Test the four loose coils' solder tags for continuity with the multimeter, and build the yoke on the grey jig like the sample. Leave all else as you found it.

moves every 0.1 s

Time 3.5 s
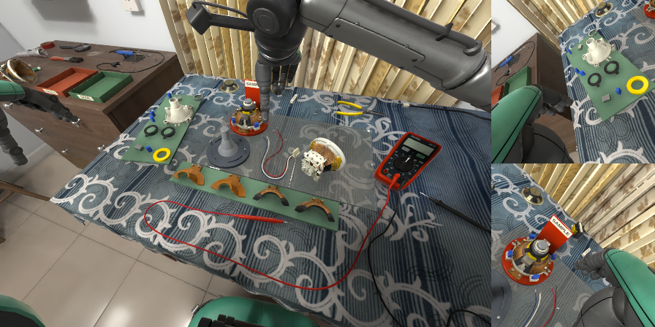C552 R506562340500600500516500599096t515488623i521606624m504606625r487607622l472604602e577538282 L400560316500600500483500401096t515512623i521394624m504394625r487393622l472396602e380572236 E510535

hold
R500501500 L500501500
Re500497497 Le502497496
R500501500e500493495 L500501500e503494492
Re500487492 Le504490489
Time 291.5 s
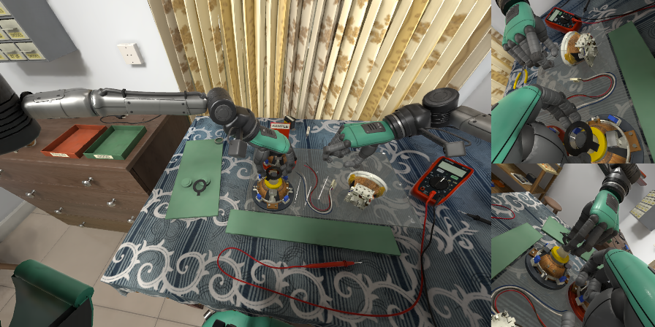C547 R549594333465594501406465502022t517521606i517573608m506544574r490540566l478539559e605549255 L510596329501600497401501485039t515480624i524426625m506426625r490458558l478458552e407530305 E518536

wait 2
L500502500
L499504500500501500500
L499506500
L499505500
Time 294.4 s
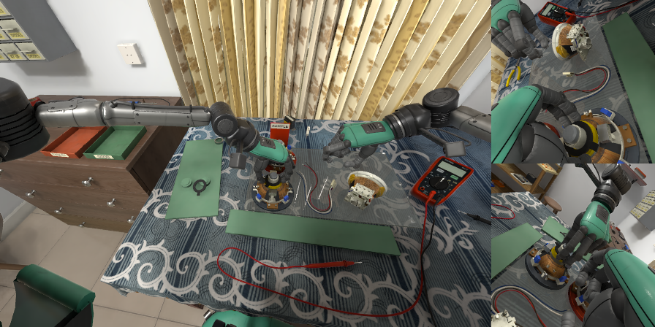C547 R549594333465594501406465502022t517521606i517573608m506544574r490540566l478539559e605549255 L510604329502600497401501487042t515482624i524425625m506425625r490458558l478458552e408534305 E518536

Lt500503500i500497500m500497500
Lt500503500i500497500m500496500
Lt500503500r500501502l500501501
hold
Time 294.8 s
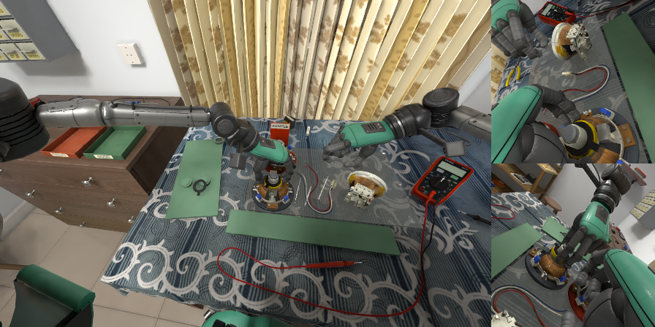C547 R549594333465594501406465502022t517521606i517573608m506544574r490540566l478539559e605549255 L510604329501600497401501487049t515485624i524421625m506421625r490459558l478459552e408534305 E518536

Li500499500r500503504l501502503
L500497500l501502504
L500493500r500500502l501502503
L500487500r500500502l500501503
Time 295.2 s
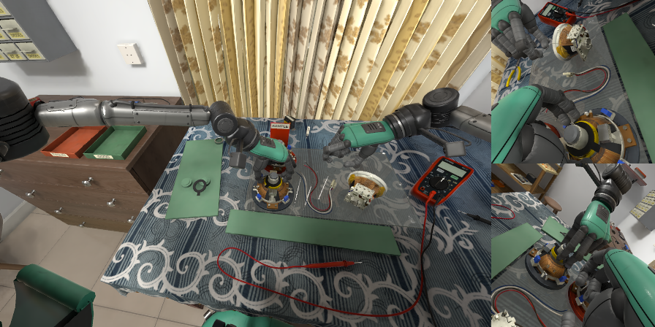C547 R549594333465594501406465502022t517521606i517573608m506544574r490540566l478539559e605549255 L510603329501600497401501487050t515486624i524421625m506420625r490461562l479461556e407533305 E518536

L500482500r500500502
L500480500r500500502
L500482500l500500501
L500488499r500499501e499493499
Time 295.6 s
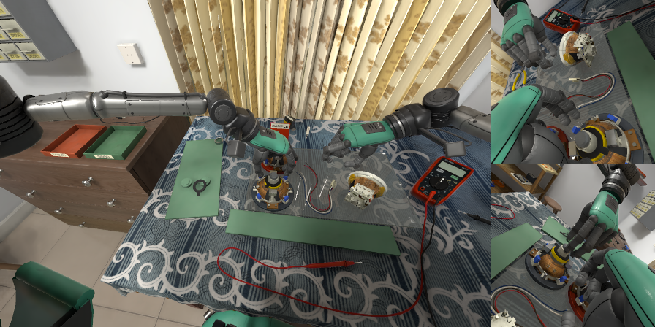C547 R549594333465594501406465502022t517521606i517573608m506544574r490540566l478539559e605549255 L510596329502600497401501487051t515486624i524421625m506420625r490461564l479462558e407531304 E518536

L500494499r500499501l500499501
Lr500499501
hold
L500500500
L499499500
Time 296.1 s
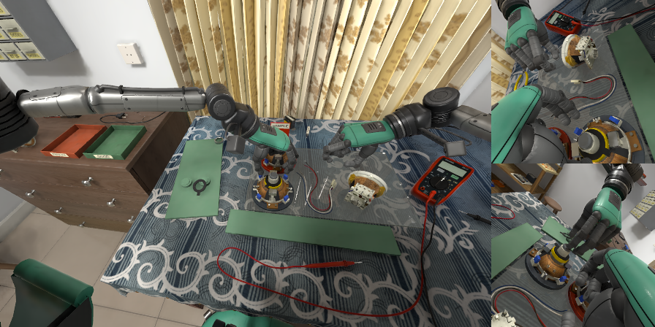C547 R549594333465594501406465502022t517521606i517573608m506544574r490540566l478539559e605549255 L510594329502600497401501487051t515486624i524421625m506420625r490460565l478461559e406530304 E518536

L492495499500502500500
L483491499500505500500
L468487498500508499500
L456486497500511499500
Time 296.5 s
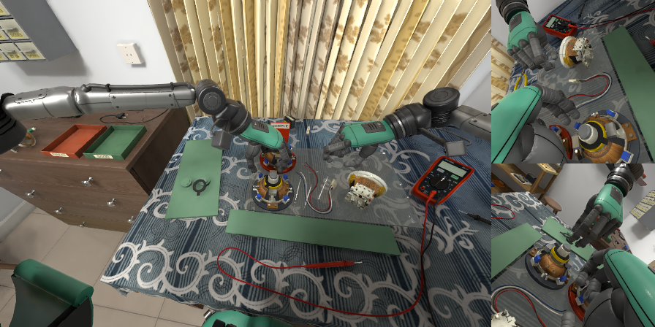C547 R549594333465593501407465502022t517521606i517573608m506544574r490540566l478539559e605549255 L503591328502600497400502493051t515486624i524421625m506420625r490460566l478461559e401531301 E518536

L447492496501514498500
L444502496501515498500
L443512496500515499500
L445518496499515499500
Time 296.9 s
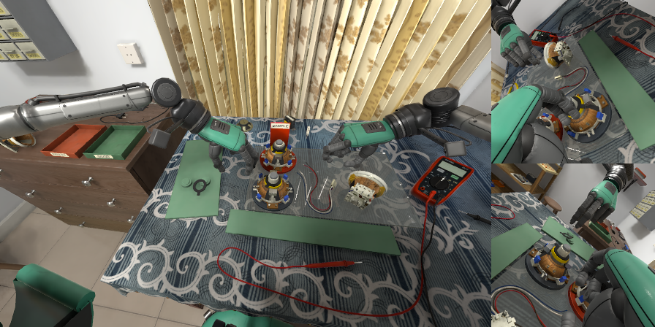C547 R549594333465594501407465502022t517521606i517573608m506544574r490540566l478539559e606549255 L482591327504600498401505512051t515486624i524421625m506420625r490460566l478461559e388535288 E518536

L448526496500515499500
L451532497500515499500
L458535497500513500500
L467534498500511500500
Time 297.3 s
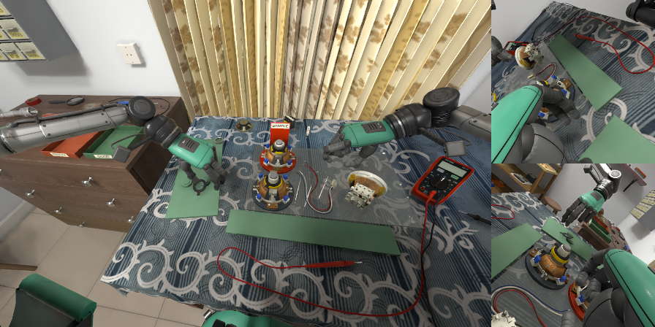C547 R549594333465594501406465502022t517521606i517573608m506544574r490540566l478539559e606549255 L463602325506600497405507531051t515486624i524421625m506420625r490460566l478461559e382538280 E518536

L479529499500508500500
L489522499e501500502
L496512500500502500500
hold
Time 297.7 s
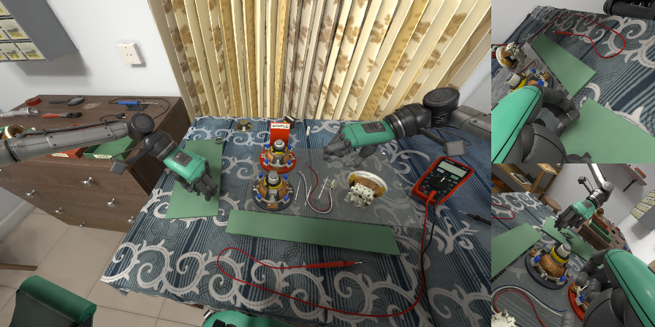C547 R549594333465594501406465502022t517521606i517573608m506544574r490540566l478539559e605549255 L457612325506600497408507538051t515486624i524421625m506420625r490460566l478461559e382539280 E518536

hold
hold
L500505499
L500510499
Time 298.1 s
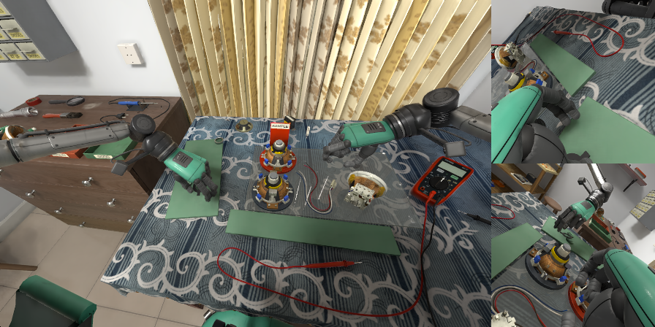C547 R549594333465594501406465502022t517521606i517573608m506544574r490540566l478539559e605549255 L457613325506600497408507538051t515486624i524421625m506420625r490460566l478461559e382539280 E518536

L501511501
L502508503
L504504504
L504501505
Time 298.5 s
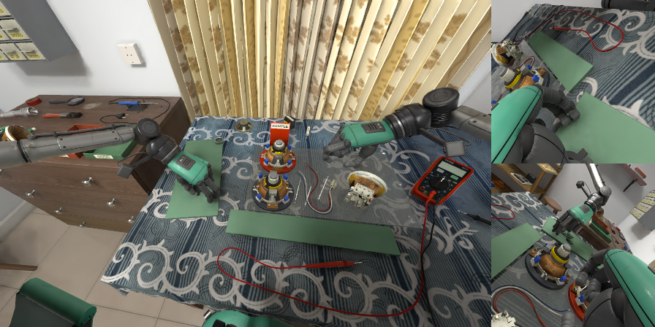C547 R549594333465594501406465502022t517521606i517573608m506544574r490540566l478539559e605549255 L458616326506600497408507538051t516486624i524421625m506420625r490460566l478461559e383540282 E518536

L504501506
L504501506
L504501506
L504500505
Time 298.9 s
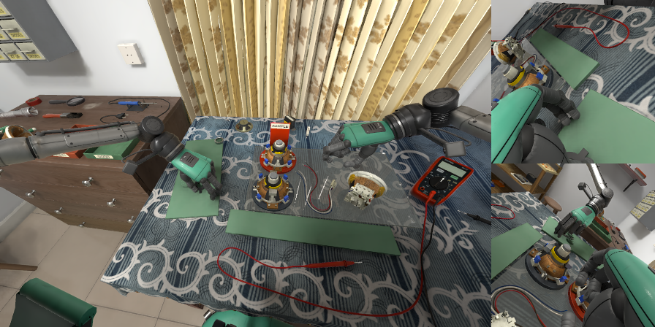C547 R549594333465594501406465502022t517521606i517573608m506544574r490540566l478539559e605549255 L460616328506600497408507538051t516486624i524421625m506420625r490460566l478461559e385540285 E518536

L501497503t498500500
L499494500
L497489501501500499500
L496487505503500499500
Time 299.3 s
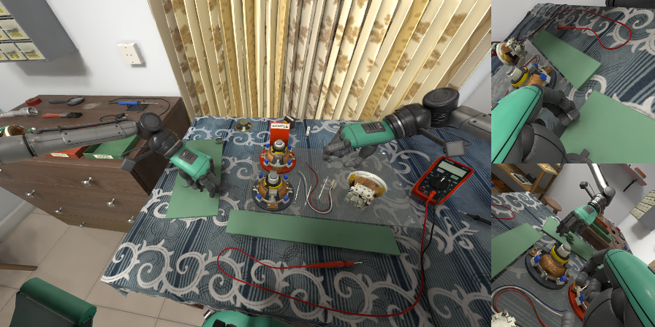C547 R549594333465594501406465502022t517521606i517573608m506544574r490540566l478539559e605549255 L459613329507600498408507538051t515486624i524421625m506420625r490460566l478461559e385540284 E518536

L494490511507501497500
L492495515511502496500
L491498515513502496500t501500500
L493499513511502496500
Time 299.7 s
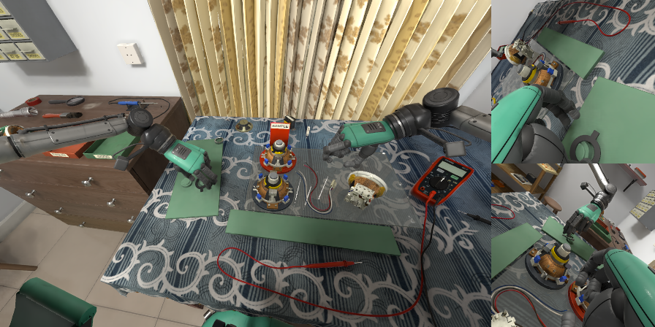C547 R549594333465594501406465502022t517521606i517573608m506544574r490540566l478539559e605549255 L457611335511599512409506541051t515486624i524421625m506420625r490460566l478461559e383539281 E518536

L496499507507501497500
L498500503
hold
hold
hold
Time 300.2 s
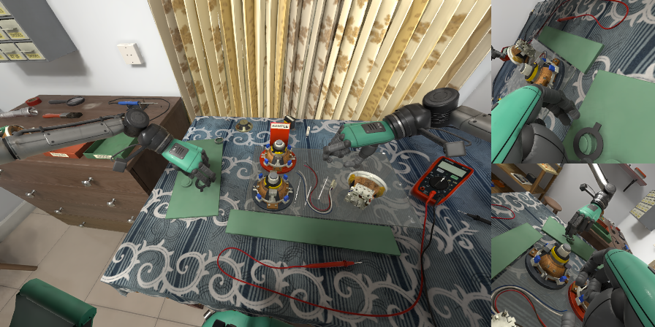C547 R549594333465594501406465502022t517521606i517573608m506544574r490540566l478539559e605549255 L456611337514598516409506542051t515486624i524421625m506420625r490460566l478461559e382539280 E518536

L498503499503504498500
L496506499507509495500
L495509500508510494500
L497510501506509495500
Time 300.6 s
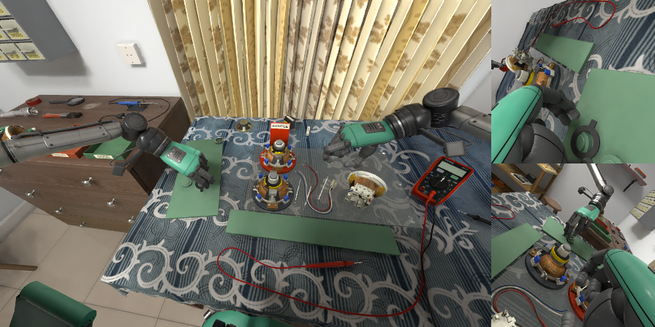C547 R549594333465594501406465502022t517521606i517573608m506544574r490540566l478539559e605549255 L455613337520596521414507550051t515486624i524421625m506420625r490460566l478461559e381540279 E518536

L499510501503505497500
L501508501
L501505501
hold
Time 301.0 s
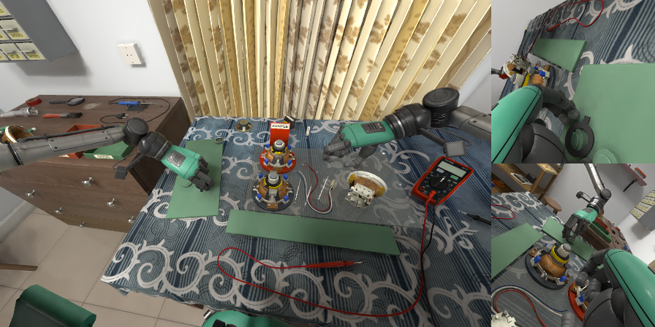C547 R549594333465594501406465502022t517521606i517573608m506544574r490540566l478539559e605549255 L455616338524594523416508554051t515486624i524421625m506420625r490460566l478461559e382541280 E518536

L500503500500501500500
Lt500497500i500503500m500502500
Lt500492500i500505500m500508500
Lt500495500m500506500
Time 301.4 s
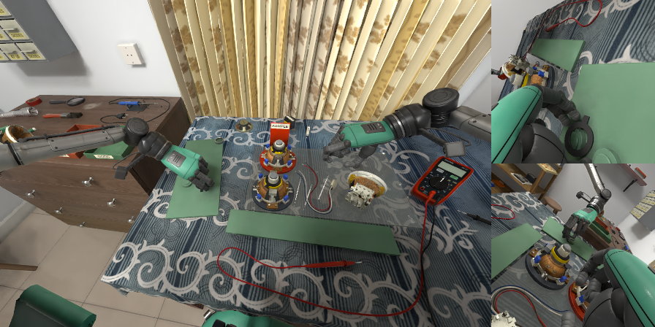C547 R549594333465594501406465502022t517521606i517573608m506544574r490540566l478539559e605549255 L455616338523594523417507555047t514485624i524423625m506423625r490460566l478461559e382541280 E518536

L501502500t501495500i500505500m500505500
Lt501496500i500504500m500504500
Lt501496500i500504500
Lt501497500i499500500m501500500
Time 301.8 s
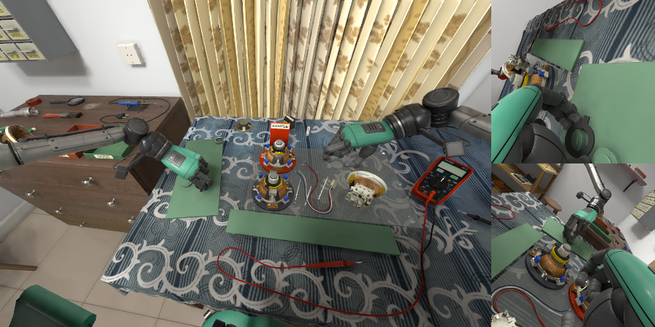C547 R549594333465594501406465502022t517521606i517573608m506544574r490540566l478539559e605549255 L455616338523594523417507555040t514483624i524428625m506428625r490460566l478461559e382541280 E518536

Lt502493499i499502499m500501499r500500498l501500498
Lr500500497
Lt502492499i500503500m500504499l501500497
Lr500500497
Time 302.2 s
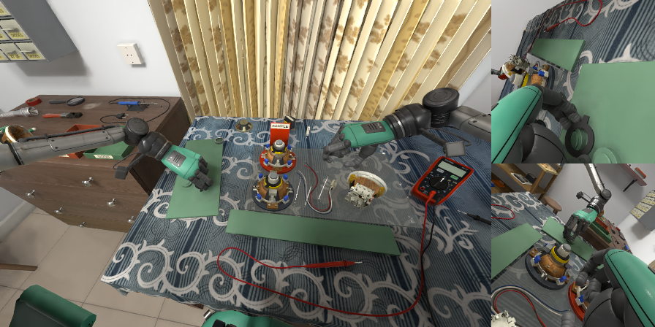C547 R549594333465594501406465502022t517521606i517573608m506544574r490540566l478539559e605549255 L455616338524594523417507555039t514482624i524427625m506428625r491460563l479461557e382541280 E518536

Li500504500r500500497l500500498
Ll500500498
Lr499500497l500500498
hold
Lr500499498l500499498
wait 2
L500499499r499498499l500499499
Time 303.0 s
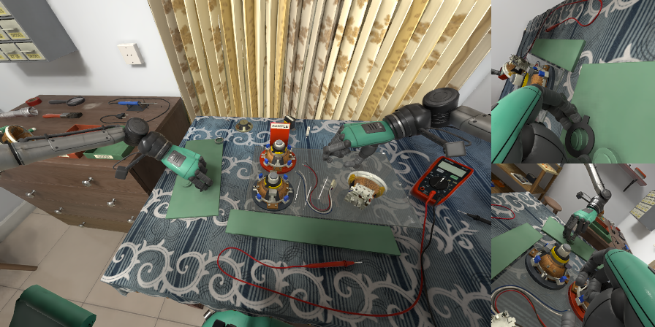C547 R549594333465594501406465502022t517521606i517573608m506544574r490540566l478539559e605549255 L455616338524594523417507555039t514482624i524428625m506429625r490459558l479460552e382541280 E518536

L500497498
L500494499498499502500
L500492500497499504500t500495500i500502500m500501500r500500501l500500501
L501491501494499508500
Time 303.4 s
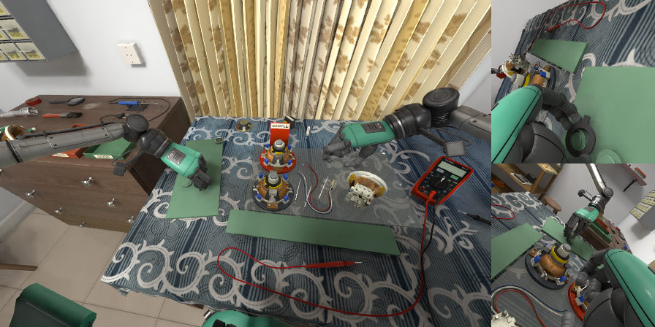C547 R549594333465594501406465502022t517521606i517573608m506544574r490540566l478539559e605549255 L455614337520596521416506554039t515482624i524427626m506428625r490458558l478459552e382540280 E518536

L502492502491499510500r500501502
L504492503490499512500l501501501e513494519
L504493503490499513500
L503493503491499512500
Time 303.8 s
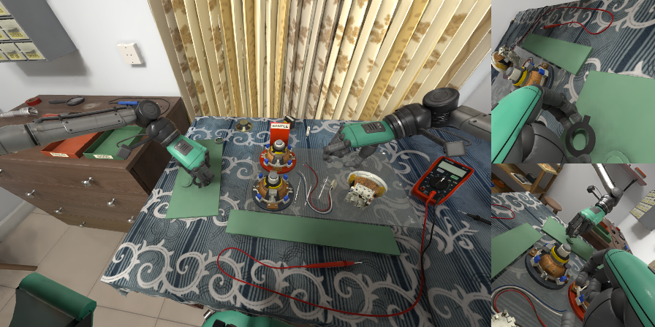C547 R549594333465594501406465502022t517521606i517573608m506544574r490540566l478539559e605549255 L455611338504600507415499553039t514482625i524427626m506428625r490459559l479460554e386538287 E518536

L502494502492499510500
L502496501495499506500
L501498500
hold
hold
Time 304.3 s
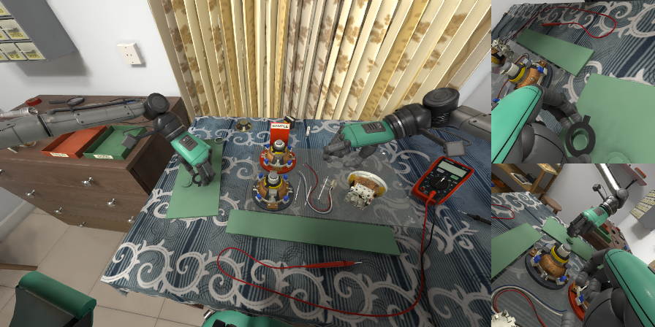C547 R549594333465594501406465502022t517521606i517573608m506544574r490540566l478539559e605549255 L456610338496600501415496552039t514482625i524427626m506428625r490459559l479460554e390538291 E518536

L502503502500500501500
L505507504499500502500
L507510505498500503500
L506510504
